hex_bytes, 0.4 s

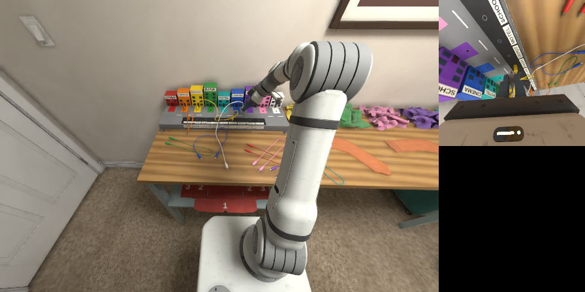R 131 448 645, -49 85 18, -35 0 -93, 10. Base. Camera 578, 0 76 65, 100 0 0

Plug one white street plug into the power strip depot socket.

90B7BB9E58177F77F1FFD800800800
